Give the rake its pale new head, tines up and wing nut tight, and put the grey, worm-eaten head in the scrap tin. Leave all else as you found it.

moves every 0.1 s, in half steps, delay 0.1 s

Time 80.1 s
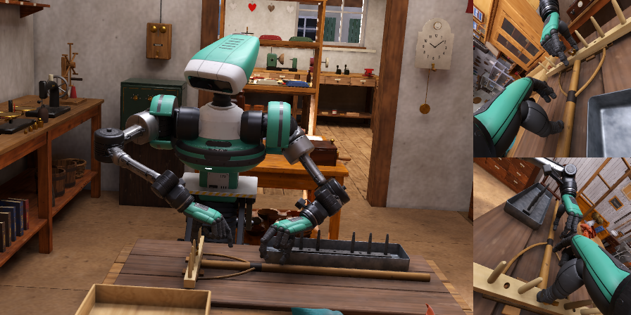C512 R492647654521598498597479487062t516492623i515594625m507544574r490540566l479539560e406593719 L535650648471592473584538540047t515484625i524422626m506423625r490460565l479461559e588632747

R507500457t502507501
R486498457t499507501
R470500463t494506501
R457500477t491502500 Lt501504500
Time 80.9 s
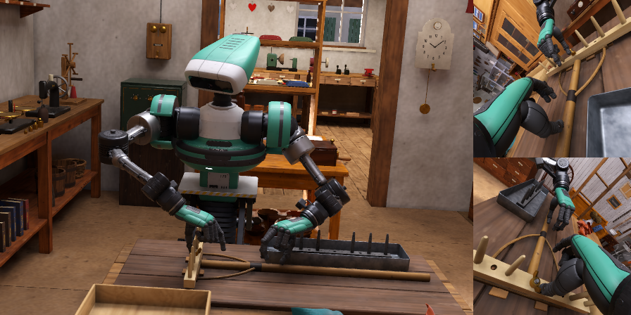C512 R485647648521598497597478487049t511505625i515594625m507544574r490540566l479539560e408594719 L535651648471592474583538540046t515483624i524422626m506423625r490460565l479461559e588632747

R512502542t502492499e474490511
R531500530t504494499
R541500515t506498500 Lt501503501
R543500497t507502501
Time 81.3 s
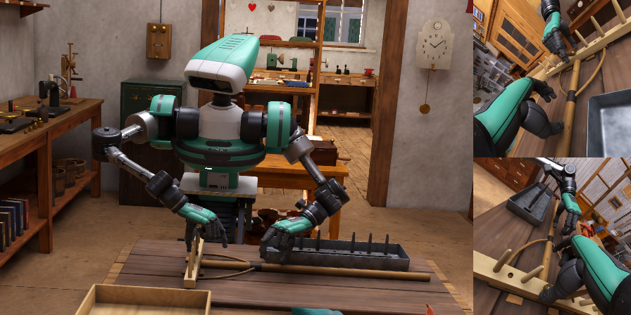C512 R488647655521598497597479487060t509494623i515594625m507544574r490540566l479539560e402592721 L535651648471592474584538540047t515485624i524422626m506423625r490460565l479461559e588632747

R537500479t506504501
R521498466t504505501
R505498457t501506501 Lt501503500
R485498459t498506501
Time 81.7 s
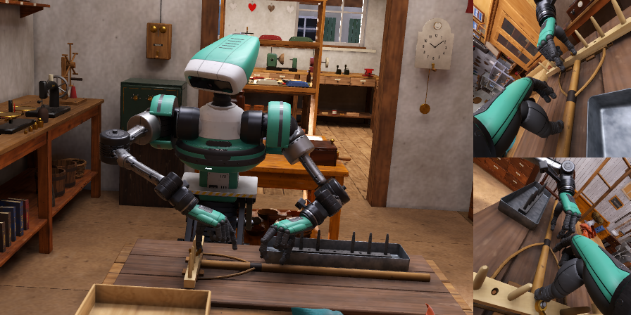C512 R494647651521598498597479487058t520496624i515594625m507544574r490540566l479539560e409593718 L535650648471592473584538540046t515484625i524422626m506423625r490460565l479461559e588632747

R467500466t495505501
R458500482t492502500
R455502498t491497499e473494508
R461502514t492492499
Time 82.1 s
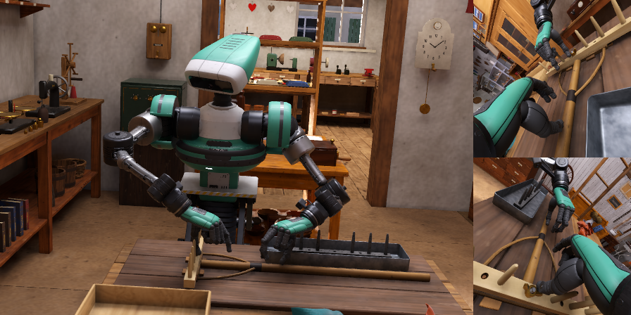C512 R487647646522598497597478487045t516509625i515594625m507544574r490540566l479539560e410594718 L535651648471592473583538540045t515483624i524422626m506423625r490460565l479461559e588633747

R475504522t495489499
R490504524t498489499 L500506500
R499502523t501492499 L501508503
R504502521t504495499 L501510503
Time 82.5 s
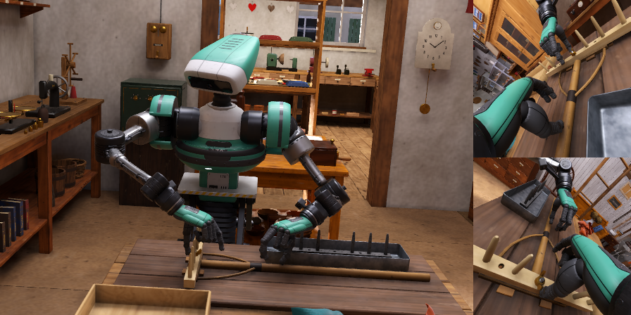C512 R484647651521598497597479487057t509498624i515594625m507544574r490540566l479539560e404593720 L535651648471592473583538540046t515484624i524422626m506423625r490460565l479461559e588633747

R507502518
R510500513t506500500 L500510500t501505501
R513500510t506502501
R516500509t506503501
